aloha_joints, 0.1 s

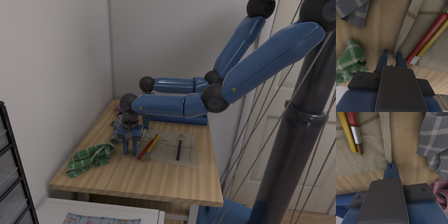R joints -9 20 73 0 -93 -75, 550 -144 19, 0 0 -100, 99 -11 0, 1. L joints -16 33 50 0 -84 -80, 598 64 13, -1 0 -100, -99 11 0, 27. Torso joints 780. Base. Camera 480 828 583, -3 -90 -44, -100 0 6
[-0.282, 0.580, 0.873, 0.005, -1.458, -1.396, 0.29, -0.152, 0.342, 1.274, -0.002, -1.616, -1.304, 0.02, 0.780, 0.000, 0.000, 0.000]

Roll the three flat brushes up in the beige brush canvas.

[-0.282, 0.590, 0.853, 0.005, -1.446, -1.397, 0.34, -0.152, 0.343, 1.272, -0.002, -1.616, -1.304, 0.00, 0.780, 0.000, 0.000, 0.000]
